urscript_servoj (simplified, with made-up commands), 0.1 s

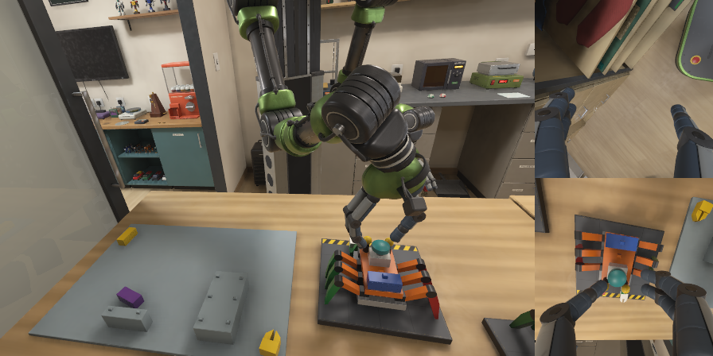R joints 10 25 94 37 -106 119, 604 -257 993, -5 -6 -100, -40 -91 7, 46, tips 0 -32 145, 12 31 146, -12 31 146. L joints 0 -25 117 0 -107 0, 330 221 798, 42 0 -91, -91 0 -42, 126, tips 0 75 145, 12 -74 147, -12 -74 147. Torso joints 672. Base. Camera 841 -559 1312, -80 35 -48, 44 89 -8
right: servoj([0.1727, 0.4346, 1.6374, 0.6391, -1.8500, 2.0729])
right: rq_move(163)
right: set_thumb([0.000, -0.032, 0.145])
right: set_index([0.012, 0.031, 0.146])
right: set_middle([-0.012, 0.031, 0.146])
left: servoj([0.0013, -0.4358, 2.0369, 0.0008, -1.8657, 0.0007])
left: rq_move(0)
left: set_thumb([0.000, 0.075, 0.145])
left: set_index([0.012, -0.074, 0.147])
left: set_middle([-0.012, -0.074, 0.147])
set_torso([0.672])
set_base([0.000, 0.000, 0.0000])

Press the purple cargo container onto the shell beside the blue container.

right: servoj([0.3091, 0.3708, 1.7861, 0.6504, -1.9031, 2.0433])
right: rq_move(138)
right: set_thumb([0.000, -0.038, 0.145])
right: set_index([0.012, 0.037, 0.146])
right: set_middle([-0.012, 0.037, 0.146])
left: servoj([0.0005, -0.4369, 2.0381, 0.0009, -1.8653, 0.0016])
set_base([0.000, 0.000, -0.0001])
